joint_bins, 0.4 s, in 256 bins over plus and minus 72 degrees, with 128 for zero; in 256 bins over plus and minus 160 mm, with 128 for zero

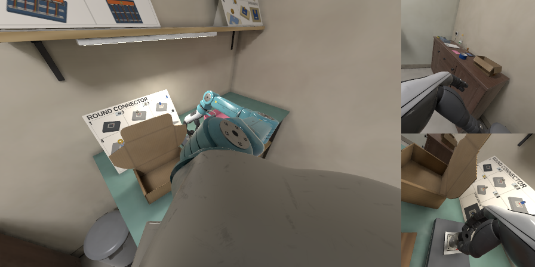R joints -50 45 71 84 -82 69 121, 182 -677 86, 0 -2 -100, 100 8 0, 22, tips 15 28 124, 24 65 125, 7 65 125. L joints -11 17 8 144 32 -63 65, 415 194 145, 38 -77 -52, -86 -50 11, 96, tips 15 12 123, 21 -106 124, 4 -106 125. Torso joints 278. Base. Head -86 39. Camera 86 -85 563, 6 -77 -63, -100 -8 0

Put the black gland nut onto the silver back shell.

132 138 125 110 138 144 102 82 128 124 128 128 132 128 128 132 128 128 128 128 128 128 128 128 255 128 128 128 128 128 128 128 128 128 128 128 128 128 128 128
